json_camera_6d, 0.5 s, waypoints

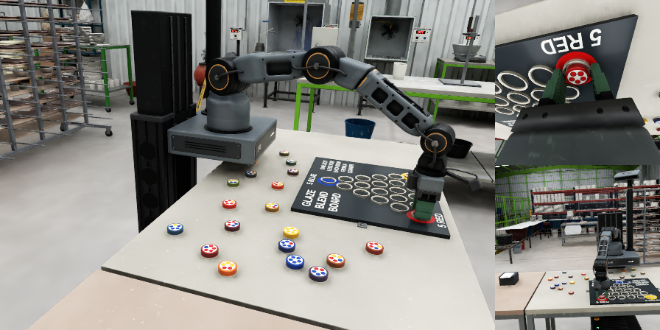R 448 114 975, -4 93 35, -32 32 -89, 43. Base. Camera 464, 4 -94 -35
{"arm": {"position": [0.448, 0.114, 0.975], "rotation": [0.948, 0.148, -0.283, -0.317, 0.324, -0.891], "gripper": 0.043}, "base": [0.000, 0.000, 0.000]}

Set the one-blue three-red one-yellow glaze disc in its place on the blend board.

{"arm": {"position": [0.405, 0.102, 0.928], "rotation": [0.948, 0.145, -0.284, -0.317, 0.324, -0.891], "gripper": 0.052}, "base": [0.000, 0.000, 0.000]}
